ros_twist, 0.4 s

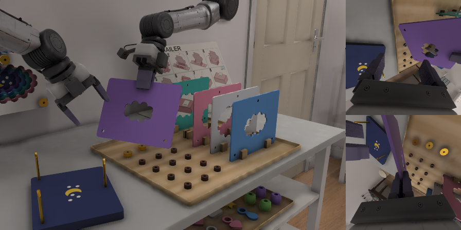R 83 -20 204, -10 46 -88, 22 -85 -47, 4. L 131 134 169, -21 -49 -85, -35 -77 53, 82. Base. Camera -508 675 400, 55 -78 -29, -81 -58 0

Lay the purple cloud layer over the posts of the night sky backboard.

right_twist: {linear: {x: 0.001, y: 0.002, z: 0.001}, angular: {x: 0.56, y: -0.01, z: -0.93}}
right_gripper: {position: 0.000}
left_twist: {linear: {x: 0.001, y: -0.071, z: -0.017}, angular: {x: -0.21, y: 0.10, z: 0.06}}
left_gripper: {position: 0.082}
cmd_vel: {linear: {x: 0.000, y: 0.000}, angular: {z: 0.000}}
